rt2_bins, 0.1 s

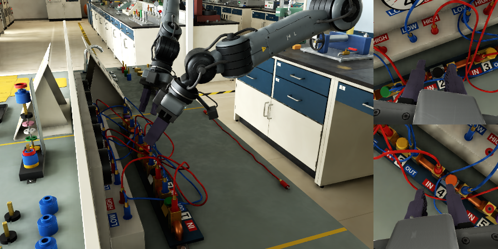R 328 -44 119, 42 34 -84, 73 -68 9, 32. L 375 222 147, 52 -16 -84, -48 -87 -14, 32. Base. Camera 535 960 493, -29 -87 -39, -95 32 0

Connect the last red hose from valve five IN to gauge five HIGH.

0 120 122 128 117 133 134 167 117 131 130 138 135 121 167 128 128 128
